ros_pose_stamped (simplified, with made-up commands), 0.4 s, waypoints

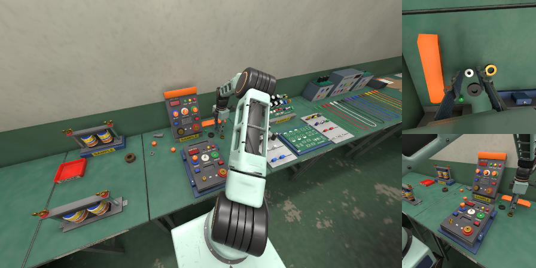R 577 -261 24, -1 1 -100, -98 -18 1, 39. Base. Camera -5 105 682, 64 -26 -72, -37 -93 0
pose: {position: {x: 0.5768, y: -0.2611, z: 0.0244}, orientation: {x: -0.769, y: 0.639, z: 0.006, w: 0.002}}
gripper: {position: 0.0389}
base: {forward: 0.0000, left: 0.0000, turn_left: 0.000}

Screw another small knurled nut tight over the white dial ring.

pose: {position: {x: 0.5768, y: -0.2611, z: 0.0246}, orientation: {x: -0.769, y: 0.639, z: 0.006, w: 0.002}}
gripper: {position: 0.0099}
base: {forward: -0.0002, left: 0.0001, turn_left: 0.000}
